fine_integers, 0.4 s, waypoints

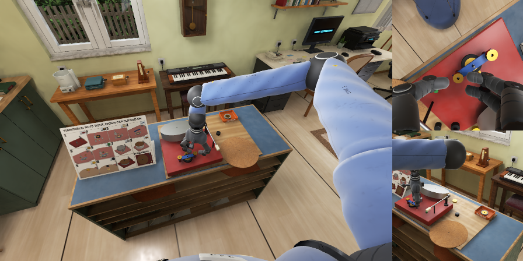R 661 -71 969, 1 3 -100, 47 88 4, 32, tips 0 -28 158, 15 27 160, -15 27 160. Base. Head -7 46. Camera 139 -15 1687, 69 -8 -72, -12 -99 0
66146,-7142,96858,7576,30427,567,3249,0,-2812,15844,1517,2676,16018,-1517,2697,16008,0,0,0,-1178,7994

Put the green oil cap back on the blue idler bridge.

66652,-9122,98764,-2626,31180,434,3273,0,-2791,15854,1517,2735,16000,-1517,2727,16010,3,-8,-1,-1175,7992
